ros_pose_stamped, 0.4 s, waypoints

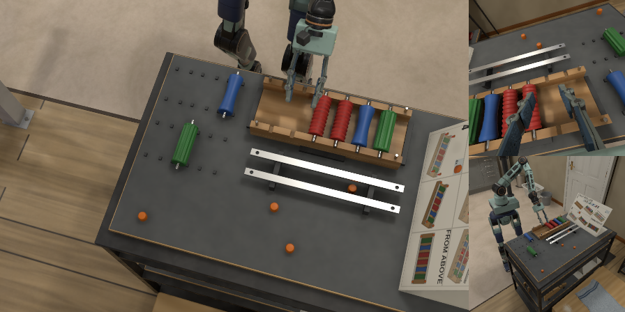R 462 266 134, 66 7 -75, 12 -99 0, 52. Camera 1131 452 1485, -32 -19 -93, -39 92 -6
pose: {position: {x: 0.4615, y: 0.2658, z: 0.1341}, orientation: {x: -0.933, y: -0.055, z: -0.355, w: 0.019}}
gripper: {position: 0.0515}

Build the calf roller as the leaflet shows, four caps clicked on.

pose: {position: {x: 0.4677, y: 0.1682, z: 0.1315}, orientation: {x: -0.937, y: -0.057, z: -0.345, w: 0.017}}
gripper: {position: 0.0576}
